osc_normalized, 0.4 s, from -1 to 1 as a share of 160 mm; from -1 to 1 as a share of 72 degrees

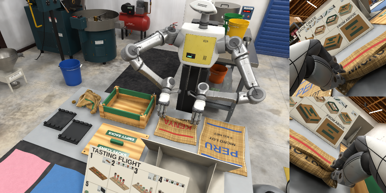R 594 -122 55, 41 1 -91, 91 1 41, 0, tips 17 41 134, 27 56 136, 6 56 138, -11 51 132. L 589 79 55, 41 0 -91, -91 -1 -41, 0, tips 17 -39 135, 26 -53 135, 6 -57 138, -11 -52 132. Base. Camera 1537 58 918, -76 -25 -60, -33 94 2

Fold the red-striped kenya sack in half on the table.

[-0.235, -0.004, -0.111, -0.001, -0.010, 0.000, 1.00, 0.000, 0.000, 0.000, 0.000, 0.000, 0.000, 0.000, 0.000, 0.000, 0.000, 0.000, 0.000, -0.236, -0.001, -0.107, 0.002, -0.008, 0.000, 1.00, 0.000, 0.000, 0.000, 0.000, 0.000, 0.000, 0.000, 0.000, 0.000, 0.000, 0.000, 0.000, 0.000, 0.000, 0.000]
